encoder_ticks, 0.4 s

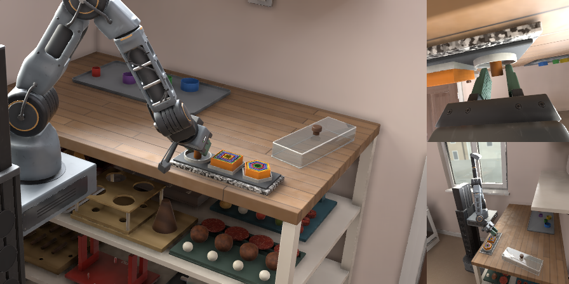R joints 65 20 130 85 43 42, 345 -303 53, 75 1 -67, 0 100 2, 30. Torso joints 469. Base. Camera -1087 -1094 827, 80 42 -42, 49 -87 7
2785,2277,3533,3014,2538,2527,30,469,0,0,2048

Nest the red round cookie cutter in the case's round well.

2778,2229,3532,2962,2538,2594,36,469,0,0,2048
